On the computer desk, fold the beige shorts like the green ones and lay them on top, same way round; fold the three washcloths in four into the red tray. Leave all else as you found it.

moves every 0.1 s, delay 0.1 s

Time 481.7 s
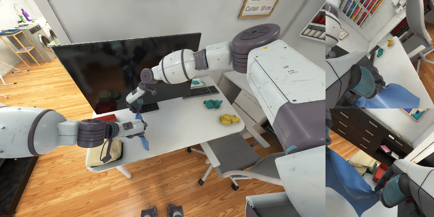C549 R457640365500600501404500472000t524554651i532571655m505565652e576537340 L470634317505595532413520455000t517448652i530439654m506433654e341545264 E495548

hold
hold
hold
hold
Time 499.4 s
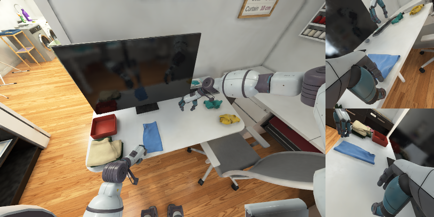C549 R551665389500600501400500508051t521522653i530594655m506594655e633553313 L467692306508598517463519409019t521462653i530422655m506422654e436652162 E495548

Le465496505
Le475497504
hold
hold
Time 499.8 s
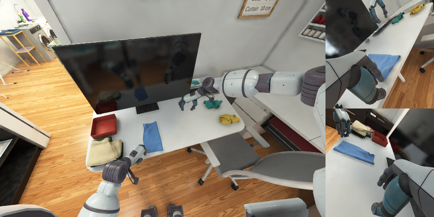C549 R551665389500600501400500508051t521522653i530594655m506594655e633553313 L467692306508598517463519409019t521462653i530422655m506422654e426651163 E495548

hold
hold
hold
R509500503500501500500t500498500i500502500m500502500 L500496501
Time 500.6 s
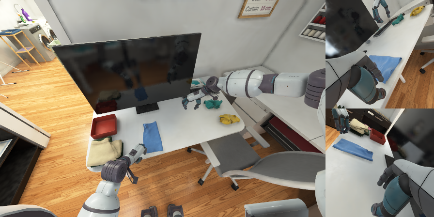C549 R562664394500600500401500513057t521519653i530596655m506597655e636554310 L467687306508598517463519409019t521462653i530422655m506422654e429652164 E495548

R546498517500506499500i500501500 L501480503e501503506
R545497518500506499500i500501500 L501479503e501503507
R544498516500506499500i500499500 L501480502e501503507
R537501512500505500500i500499500 L501484502e501503506
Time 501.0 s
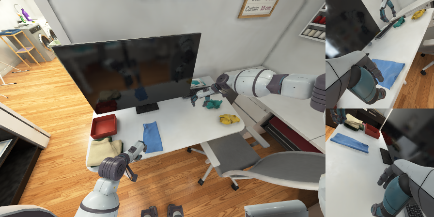C549 R581663400500600499402500521057t521519653i530597655m506597655e639555307 L468679307508598517463519409019t521462653i530422655m506422654e430653166 E495548

R527498510500503500500 L501488502e501502506
R514499506 L501493501e500501503
Le501501501
hold
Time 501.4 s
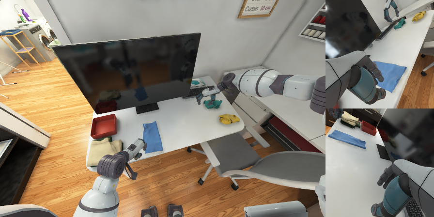C549 R588663403500600499403500524057t521519653i530596655m506597655e639556306 L468676308508598517463519409019t521462653i530422655m506422654e430654168 E495548

R500500500
hold
hold
hold
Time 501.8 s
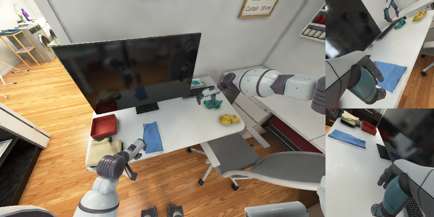C549 R588663403500600499403500524057t521519653i530596655m506597655e639556306 L468675307508598517463519409019t521462653i530422655m506422654e430654168 E495548

L501500501
L504499502501501499500
L509497504502502497500
L513496505503503496500e495500503
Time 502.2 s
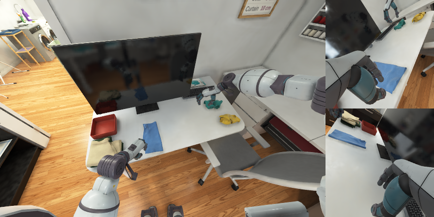C549 R588663403500600499403500524057t521519653i530596655m506597655e639556306 L470675308510598518462521410019t521462653i530422655m506422654e430654168 E495548

L516494506504504495500
L519492508505505494500
L522491508506506492500
L525488510507507491500
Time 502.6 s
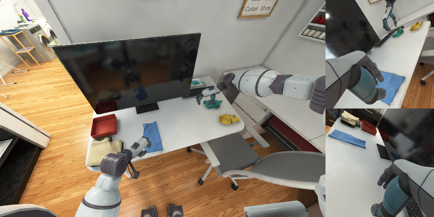C549 R588664403500600499403500524057t521519653i530596655m506597655e639556307 L478672312519595524458530414019t521462653i530422655m506422654e429655171 E495548

L527486510507507490500e492503509
L529485510508507489500e492502512
L530483510508506488500e491502511
L531479511509506486500
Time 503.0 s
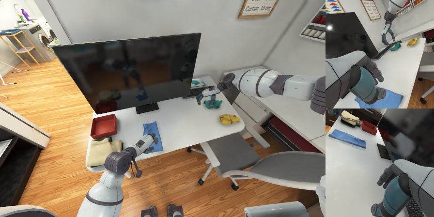C549 R588663403500600500403500524057t521519653i530596655m506597655e639556306 L490665316535588531456545422019t521462653i530422655m506422654e426656175 E495548

L530478510509506485500
L530477510509505484500
L528474510508504483500e490502516
L526474510508504483500e487502517
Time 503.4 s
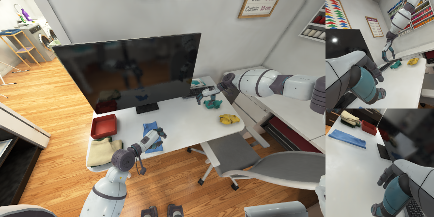C549 R588663403500600499403500524057t521519653i530596655m506597655e639556306 L503655321555575538462562431019t521462653i530422655m506422654e423657181 E495548

L523473511508502482500e486502518
L519475512506500481500e487501518
L516476513505499481500e486501519
L511477515504498481500e486500520
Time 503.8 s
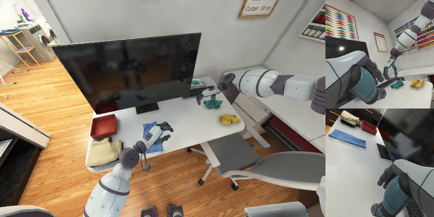C549 R588663403500600500403500524057t521519653i530596655m506597655e639556306 L512643326571555543479576438019t521462653i530422655m506422654e419657188 E495548

L507482517501496482500e486500520
L503486519499494482500e486499521
L500492521497492483500e486499521
L496499523495491485500e486499521
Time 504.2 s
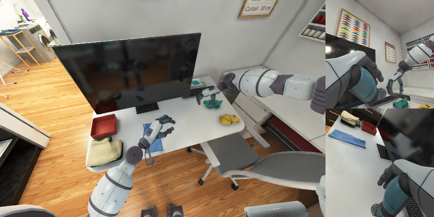C549 R588663403500600499403500524057t521519653i530596655m506597655e639556306 L514637334579536549503578437020t521462653i530422655m506422654e413657196 E495548

L493506525492490486500e487499522
L490514526490489488500e488498521
L489521527487488490500e489497521
L489528525485487492500
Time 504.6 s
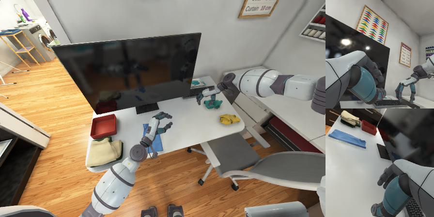C549 R588663403500600500403500524057t521519653i530596655m506597655e639556306 L510641344577530556526566429020t521462653i530422655m506422654e408657205 E495548

L490532523483488495500
L496526520484490498500
L504512517487494501500
L512500512490497503500e480489545
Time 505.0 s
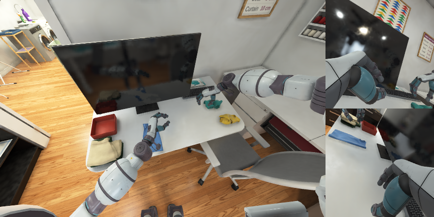C549 R588663403500600500403500524057t521519653i530596655m506597655e639556306 L508651353571538559539548421020t521462653i530422655m506422654e403654217 E495548

L515493507492500504500e478486547
L515492503492501506500e479484546
L513495499492502507500e480482543
L510499497491502508500e481481541
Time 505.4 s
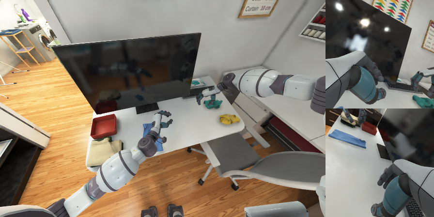C549 R588663403500600499403500524057t521519653i530596655m506597655e639556306 L514649355568549554535542416020t521462653i530422655m506422654e395649235 E495548

L508503495491503510500e482479539
L505507493491503511500e482478538
L502508491491503512500e482477536
L498513488489503513500e483477533
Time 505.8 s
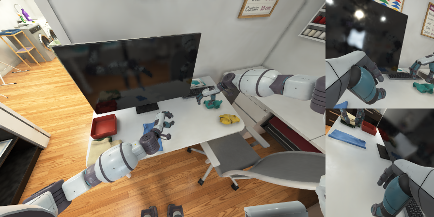C549 R588663403500600499403500524057t521519653i530596655m506597655e639556306 L516653352562565544527535410020t521462653i530422655m506422654e388640249 E495548

L496512487489504513500e484476531
L492513486490504513500e484475529
L488515485490503514500e485475527
L486516485490503515500e487476525
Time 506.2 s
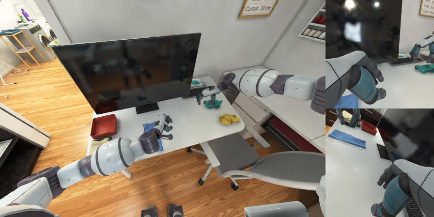C549 R588663403500600499403500524057t521519653i530596655m506597655e639556306 L513659345550581532517526405020t521462653i530422655m506422654e382631260 E495548

L484514485490503515500e488475524
L483514484490503514500e488476521
L481513484491503514500e489477519
L479512485492503514500e490478517
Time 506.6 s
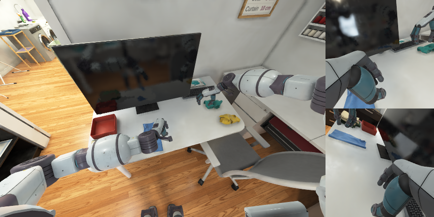C549 R588663403500600499403500524057t521519653i530596655m506597655e639556306 L505666338533592519509517402020t521462653i530422655m506422654e377622268 E495548

L479510485492503513500e491479515
L479509485492502512500e492481513
L480507487492502511500e493483512
L481506488493502510500e494484511
